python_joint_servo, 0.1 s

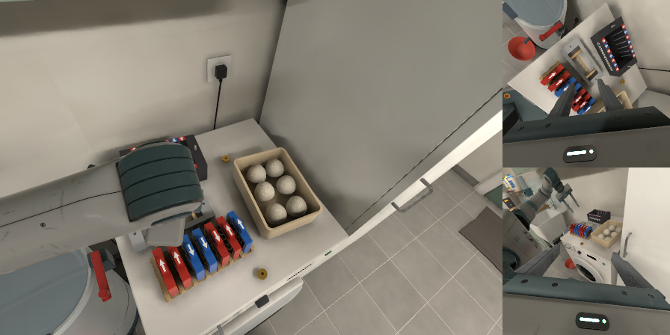R joints 15 65 36 129 -46 86 3, 362 -314 341, 23 87 -43, 85 -40 -34, 128. L joints 97 65 -68 137 91 -105 -22, 478 336 235, 36 8 -93, 93 -3 36, 56. Torso joints 660. Base. Camera 241 261 701, 59 -14 -79, -4 -99 14
right.servo_j([0.265, 1.135, 0.626, 2.247, -0.798, 1.502, 0.060])
right.gripper.move(0.128)
left.servo_j([1.696, 1.138, -1.178, 2.384, 1.589, -1.839, -0.378])
left.gripper.move(0.056)
torso.move(0.660)
base.move(0.000, 0.000, 0.000)

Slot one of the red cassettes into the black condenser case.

left.servo_j([1.672, 1.167, -1.197, 2.386, 1.683, -1.851, -0.192])
base.move(0.000, 0.000, -0.001)
